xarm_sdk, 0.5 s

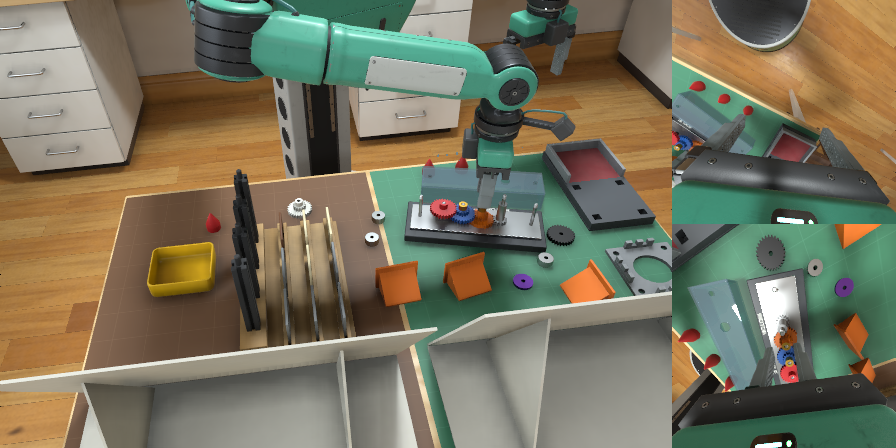R 621 -1 80, -1 0 -100, 82 -58 0, 28. L 451 218 153, 0 0 -100, 0 100 0, 110. Camera 1158 -494 673, -67 29 -68, 43 90 -5
right.set_servo_cartesian([621.3, -0.8, 79.8, -179.7, 0.4, 54.7])
right.set_gripper_position(219)
left.set_servo_cartesian([451.2, 218.0, 152.8, -180.0, -0.2, -179.9])
left.set_gripper_position(850)

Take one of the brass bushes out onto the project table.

right.set_servo_cartesian([624.0, -3.0, 70.9, -180.0, 0.3, 54.7])
left.set_servo_cartesian([451.1, 218.2, 152.9, -180.0, -0.1, -180.0])
